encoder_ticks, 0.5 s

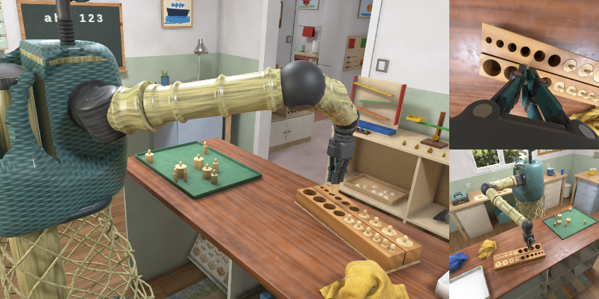R joints 114 52 45 85 -71 -68 35, 802 -467 158, -1 1 -100, -21 -98 -1, 5. Torso joints 695. Base. Camera -284 -1191 727, 57 74 -36, 80 -60 3
3345,2638,2563,3014,1243,1277,2450,5,695,0,0,2048

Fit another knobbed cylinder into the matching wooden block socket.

3306,2652,2571,2910,1256,1270,2343,0,696,0,0,2048
